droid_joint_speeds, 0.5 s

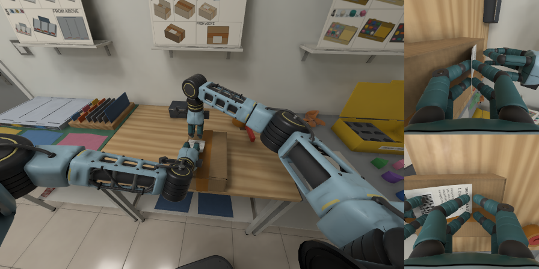R joints 83 19 -72 65 77 -100 66, 574 -108 147, 0 0 -100, 93 -37 0, 4, tips 19 -10 131, 19 10 131, -19 10 131, -19 -10 131. L joints 96 15 -112 118 21 -73 -75, 486 -73 144, 81 -32 -49, 46 -18 87, 0, tips 19 5 130, 19 -6 130, -19 -5 130, -19 6 130. Torso joints 677. Base. Head -14 43. Camera 135 -21 562, 71 -18 -68, -25 -97 0

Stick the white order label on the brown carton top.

[-0.05, 0.04, 0.00, 0.11, -0.01, 0.01, 0.07, 0.96, 0.000, 0.000, 0.000, 0.000, 0.000, 0.000, 0.000, 0.000, 0.000, 0.000, 0.000, 0.000, 0.04, -0.02, 0.01, -0.04, 0.18, 0.06, -0.06, 1.00, 0.000, 0.000, 0.000, 0.000, 0.000, 0.000, 0.000, 0.000, 0.000, 0.000, 0.000, 0.000, 0.001, 0.000, 0.000, 0.000, 0.00, 0.00]
